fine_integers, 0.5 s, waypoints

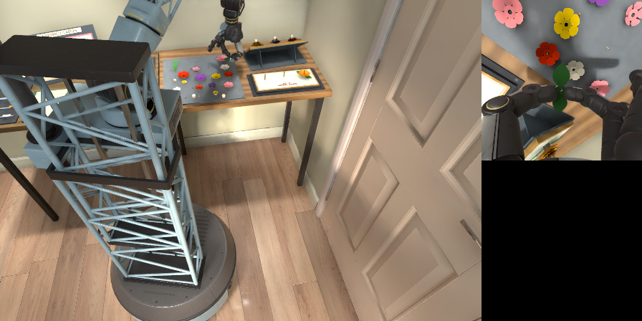R 745 -201 883, 5 6 -100, 58 81 7, 9, tips 0 -19 158, 30 111 167, 0 13 160, -30 111 167. Camera -615 -398 1691, 65 7 -75, 11 -99 0
74461,-20115,88289,9414,29651,1067,859,0,-1865,15765,3034,11057,16727,0,1324,16012,-3034,11075,16735

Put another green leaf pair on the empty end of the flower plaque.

67697,-35832,87646,4860,30789,1434,0,0,-1667,15679,3034,11114,16691,0,1019,15880,-3034,11161,16692
